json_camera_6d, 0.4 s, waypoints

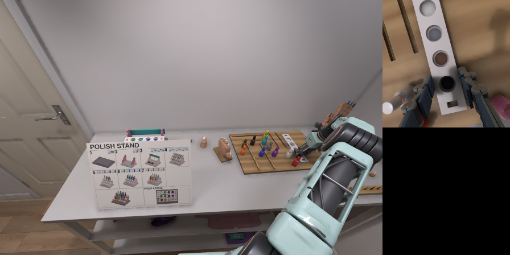R 622 146 871, -1 56 83, 100 -1 2, 43. Base. Head -2 40. Camera 713, 0 -76 -65
{"arm": {"position": [0.622, 0.146, 0.871], "rotation": [-0.024, -0.829, 0.559, 1.000, -0.012, 0.025], "gripper": 0.043}, "base": [0.000, 0.000, 0.000], "head": [-0.034, 0.703]}

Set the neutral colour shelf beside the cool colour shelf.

{"arm": {"position": [0.622, 0.108, 0.838], "rotation": [-0.012, -0.834, 0.552, 1.000, -0.004, 0.016], "gripper": 0.033}, "base": [0.000, 0.000, 0.000], "head": [-0.035, 0.704]}
